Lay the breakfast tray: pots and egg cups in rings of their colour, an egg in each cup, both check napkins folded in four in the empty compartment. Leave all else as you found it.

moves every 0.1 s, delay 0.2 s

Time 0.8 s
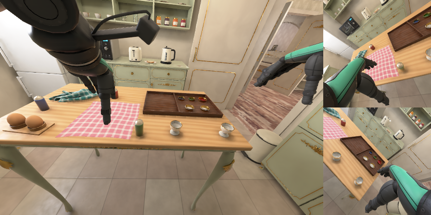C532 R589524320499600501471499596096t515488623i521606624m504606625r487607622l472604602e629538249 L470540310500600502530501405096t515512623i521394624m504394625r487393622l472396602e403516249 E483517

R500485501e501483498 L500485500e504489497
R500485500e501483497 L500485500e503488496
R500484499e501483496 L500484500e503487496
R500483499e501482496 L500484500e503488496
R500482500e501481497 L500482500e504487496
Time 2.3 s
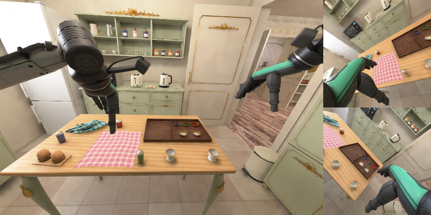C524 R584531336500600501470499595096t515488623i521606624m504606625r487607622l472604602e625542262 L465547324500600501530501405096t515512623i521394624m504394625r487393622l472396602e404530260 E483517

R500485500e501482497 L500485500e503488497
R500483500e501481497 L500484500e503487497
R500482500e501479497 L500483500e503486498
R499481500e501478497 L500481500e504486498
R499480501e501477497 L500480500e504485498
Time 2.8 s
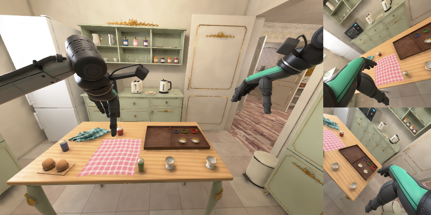C522 R582533340500600501470499595096t515488623i521606624m504606625r487607622l472604602e624541265 L463549329500600501531501405096t515512623i521394624m504394625r487393622l472396602e404533263 E483517

R500480501e501477497 L500481501e503485498
R500481500e501478497 L499481501e503485498
R500482500e501478498 L500481500e504486499
R500482501e501478498 L500482500e504488499
R500481501e501478498 L500482500e504489500
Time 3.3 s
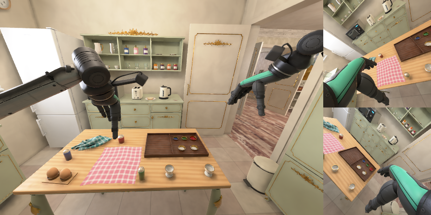C520 R581534344500600501470499595096t515488623i521606624m504606625r487607622l472604602e623541267 L462550333500600501531501405096t515512623i521394624m504394625r487393622l472396602e405537266 E483517

R500483500e501479498 L500484501e504490500
R499488500499500500500e501483497 L499488501e503492500
R499493500e501489498 L499493500499500500500e503498500
R500498501e500496499 Le504504500
Re500500500 L500500500
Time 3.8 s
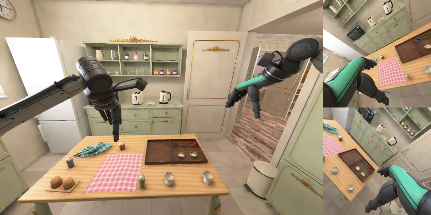C519 R580537347500600501470499595096t515488623i521606624m504606625r487607622l472604602e623542269 L461553336500600501531501405096t515512623i521394624m504394625r487393622l472396602e406542268 E483517

hold
hold
hold
E502506
E509527
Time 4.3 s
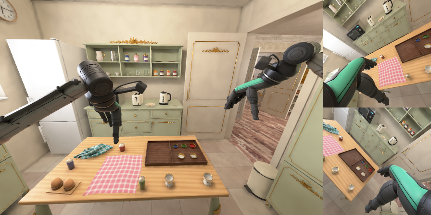C519 R580538348500600500470500595096t515488623i521606624m504606625r487607622l472604602e623542269 L461554336500600500531500405096t515512623i521394624m504394625r487393622l472396602e406545269 E483517

E519558
E529588
E533601
L500499500 E530591
E520561
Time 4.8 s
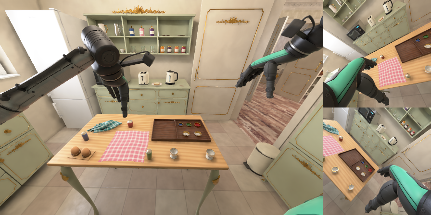C536 R591530341500600500479500598096t515488623i521606624m504606625r487607622l472604602e627535259 L472547340500600500521501402096t515512623i521394624m504394625r487393622l472396602e411538279 E488534

hold
hold
hold
hold
hold
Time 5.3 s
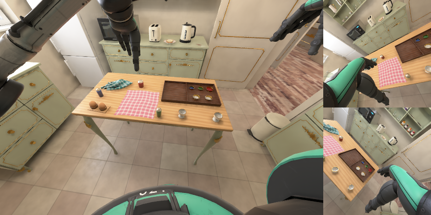C548 R599525336500600500486500599096t515488623i521606624m504606625r487607622l472604602e629530252 L480541344500600501515501401096t515512623i521394624m504394625r487393622l472396602e415533287 E492546

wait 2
B503499498
B508496495
R500500501 B515493490
B521489487
B527487483
B532484480
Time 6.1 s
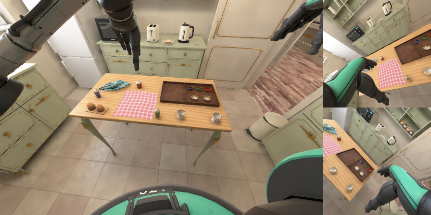C548 R599525336500600501486499599096t515488623i521606624m504606625r487607622l472604602e629530253 L480541344500600501515501401096t515512623i521394624m504394625r487393622l472396602e415533286 E492546

B536483477
B538480475
B541479474
B543478473
B543479472
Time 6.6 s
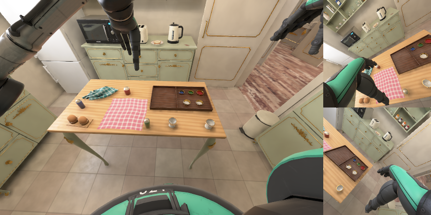C548 R599525336500600501486499599096t515488623i521606624m504606625r487607622l472604602e628530251 L480541344500600501515501401096t515512623i521394624m504394625r487393622l472396602e414533284 E492546

B542479472
B541480474
B538481476
B535483478
B531485480
